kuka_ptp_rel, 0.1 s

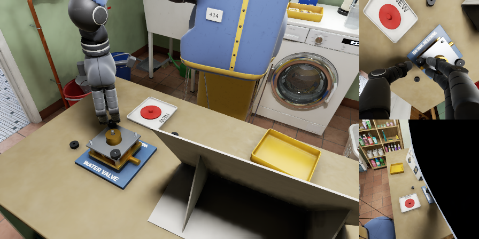R joints 126 38 -119 118 -73 22 130, 672 -196 121, -1 0 -100, 81 58 -1, 31, tips 0 -27 176, 15 26 178, -15 26 178. Torso joints 581. Camera 1090 160 552, -71 -25 -66, -36 93 3

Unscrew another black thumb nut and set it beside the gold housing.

PTP_REL {A1 -0.56, A2 0.01, A3 -0.06, A4 0.10, A5 0.22, A6 -0.61, A7 0.13}
GRIP(31.9)
